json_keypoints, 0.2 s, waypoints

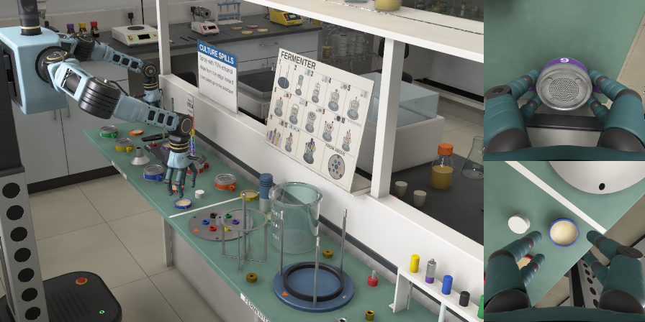R 351 -446 68, 0 0 -100, -83 -55 0, 59, tips 19 -38 131, 19 37 131, -19 37 131, -19 -38 131. L 608 318 28, 7 -4 -100, 0 100 -4, 60, tips 19 38 131, 19 -38 131, -19 -37 131, -19 37 131. Base. Camera -404 -2007 925, 49 77 -41, 85 -53 0
{"right": {"points": [350.8, -445.1, 187.6, 383.8, -423.7, 67.6, 318.2, -467.3, 67.6], "thumb": [18.6, -37.6, 131.2], "index": [18.6, 37.3, 131.3], "middle": [-18.6, 37.4, 131.0], "ring": [-18.6, -37.5, 130.9]}, "left": {"points": [599.1, 323.0, 147.5, 607.8, 357.9, 26.2, 607.7, 278.0, 29.6], "thumb": [18.8, 37.7, 130.7], "index": [18.6, -38.4, 130.9], "middle": [-18.6, -37.4, 131.1], "ring": [-18.6, 36.7, 130.9]}, "base": [0.0, 0.0, 0.000]}

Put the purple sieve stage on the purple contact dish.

{"right": {"points": [350.4, -445.1, 187.8, 383.6, -423.7, 67.8, 317.8, -467.3, 67.8], "thumb": [18.7, -37.4, 131.2], "index": [18.6, 37.7, 131.4], "middle": [-18.6, 37.8, 131.0], "ring": [-18.6, -38.4, 130.9]}, "left": {"points": [594.2, 305.4, 187.2, 602.8, 332.9, 66.2, 602.7, 267.8, 69.0], "thumb": [18.6, 25.6, 129.2], "index": [18.6, -17.3, 128.0], "middle": [-18.6, -17.5, 128.3], "ring": [-18.6, 17.0, 128.1]}}
